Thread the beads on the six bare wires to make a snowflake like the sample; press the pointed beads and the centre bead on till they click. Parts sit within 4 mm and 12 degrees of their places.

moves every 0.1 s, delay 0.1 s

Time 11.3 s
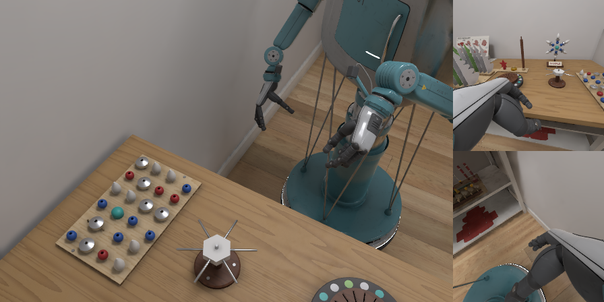C548 R544758522551561440418556487096t515488623i521606624m504606625e577660581 L553677405439579504507500600017t515475624i515432626m506456574e657667434

B565505435
B565505435
B563505437
B559505441
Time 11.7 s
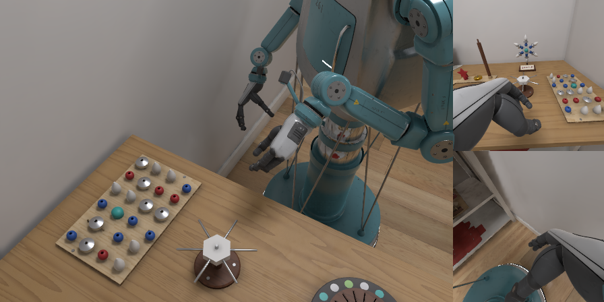C548 R526759521538561431417556504096t515488623i521606624m504606625e570660572 L511677405441579516526500596017t515475624i515432626m506456574e619667412

B553504446
B546504453
B537504462
B527503473
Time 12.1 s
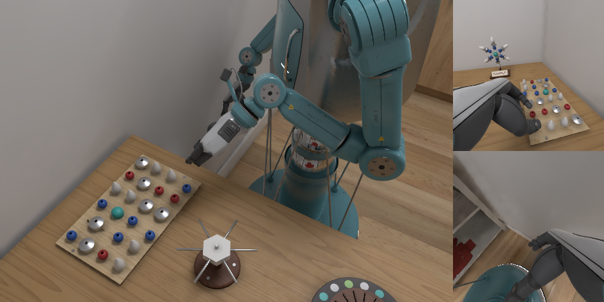C548 R510759523526561425419556518096t515488623i521606624m504606625e562660565 L476677411445579526542500591017t515475624i515432626m506456574e578667398

B517502483
hold
hold
hold
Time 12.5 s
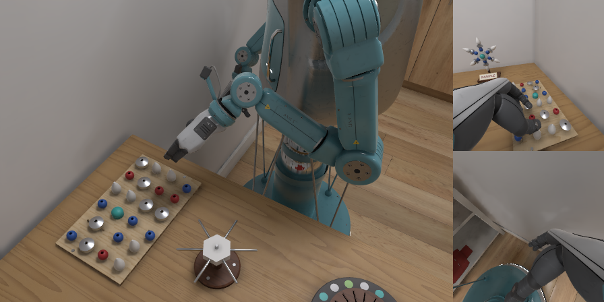C548 R508759523524561425419556520096t515488623i521606624m504606625e560660564 L471677412445579528545500589017t515475624i515432626m506456574e572667397

hold
hold
L497496488500499500500
L495494475500498500500
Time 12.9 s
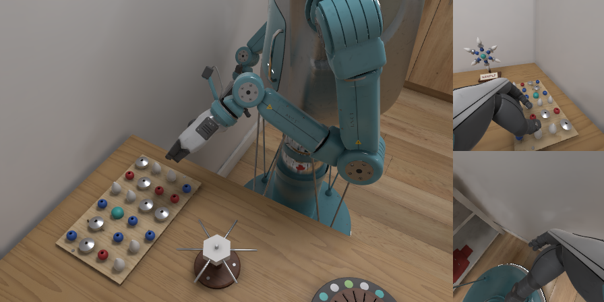C548 R508759523524561425419556520096t515488623i521606624m504606625e561660564 L470676411445579527545500590017t515475624i515432626m506456574e572667396

L492500464500497500500
L490507457500497500500e499494475
L489514454500497500500e500492473
L489519455500496500500e502492477
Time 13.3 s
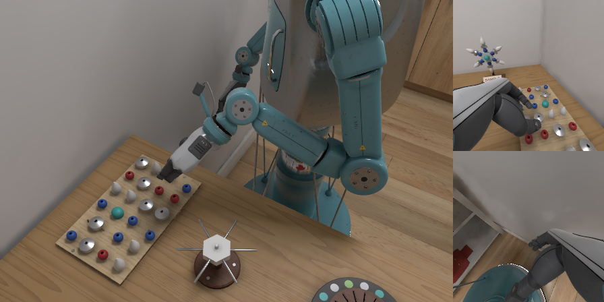C548 R508759523524561425419556520096t515488623i521606624m504606625e561660564 L467677396444579525542500591017t515475624i515432626m506456574e571666389

L491525459500496500500
L493528465500496500500
L495529476
L497526486500498501500
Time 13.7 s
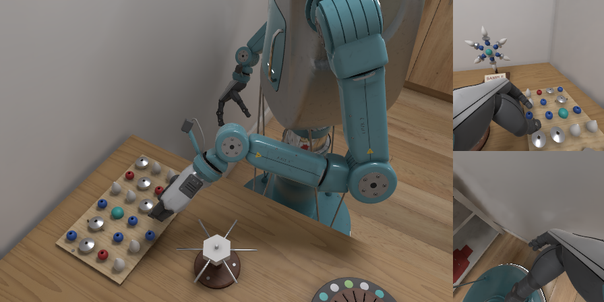C548 R508759523524561425419556520096t515488623i521606624m504606625e560660564 L462690378443579523537499593017t515475624i515432626m506456574e571663382

L499516494
L500505499499499500500
hold
hold
